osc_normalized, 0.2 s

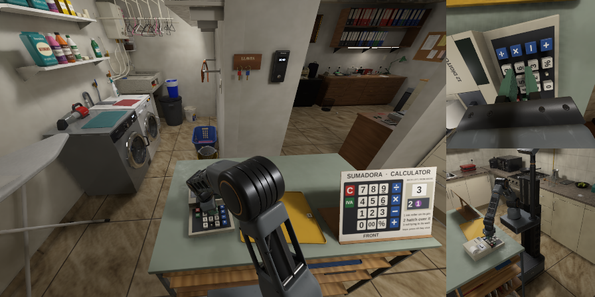R 451 168 74, 1 -27 -96, -100 -5 1, 18. Base. Camera 28 160 702, 82 -7 -57, -9 -100 0

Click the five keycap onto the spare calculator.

[0.000, 0.020, -0.010, 0.007, 0.001, 0.018, 1.00, 0.000, 0.000, 0.000]
